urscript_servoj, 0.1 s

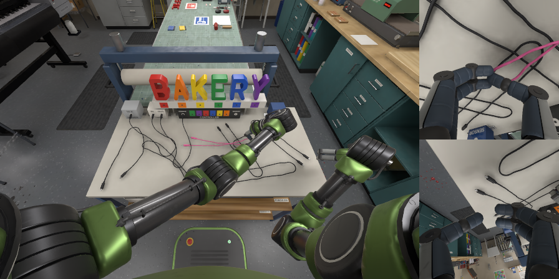R joints 42 7 135 -12 -105 -120, 424 -482 136, 48 12 -87, 10 98 19, 17, tips 0 -17 129, 12 17 131, -12 16 130. L joints -50 51 46 -40 -104 -82, 553 -230 41, 1 -1 -100, 58 82 0, 0, tips 0 6 129, 12 -3 131, -12 -2 131. Torso joints 545. Base. Head 0 55. Camera 106 -3 720, 57 0 -82, 0 -100 0
servoj([0.7289, 0.1181, 2.3542, -0.2091, -1.8249, -2.0953]) # right
rq_move(221) # right
set_thumb([0.000, -0.017, 0.129]) # right
set_index([0.012, 0.017, 0.131]) # right
set_middle([-0.012, 0.016, 0.130]) # right
servoj([-0.8680, 0.8962, 0.7945, -0.6996, -1.8104, -1.4390]) # left
rq_move(255) # left
set_thumb([0.000, 0.006, 0.129]) # left
set_index([0.012, -0.003, 0.131]) # left
set_middle([-0.012, -0.002, 0.131]) # left
set_torso([0.545])
set_base([0.000, 0.000, 0.0000])
set_head([-0.0013, 0.9597])

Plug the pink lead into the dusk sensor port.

set_middle([-0.012, 0.017, 0.130]) # right
servoj([-0.8680, 0.8963, 0.7846, -0.6977, -1.8025, -1.4324]) # left
set_thumb([0.000, -0.011, 0.116]) # left
set_index([0.012, 0.011, 0.121]) # left
set_middle([-0.012, 0.011, 0.122]) # left
